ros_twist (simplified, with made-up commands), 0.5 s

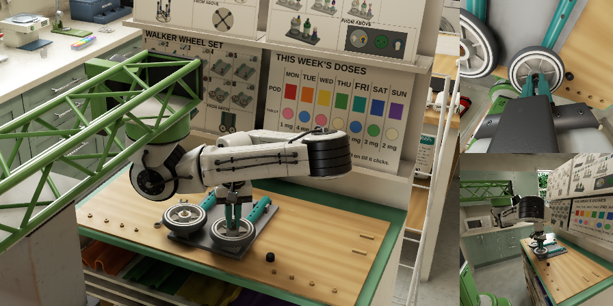R 565 -72 105, 0 0 -100, 55 -83 0, 12. Base. Camera -693 -661 1059, 80 38 -47, 43 -90 1

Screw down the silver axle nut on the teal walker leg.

twist: {linear: {x: -0.002, y: 0.000, z: 0.000}, angular: {x: 0.00, y: 0.00, z: -1.63}}
gripper: {position: 0.000}
cmd_vel: {linear: {x: 0.000, y: 0.000}, angular: {z: 0.000}}
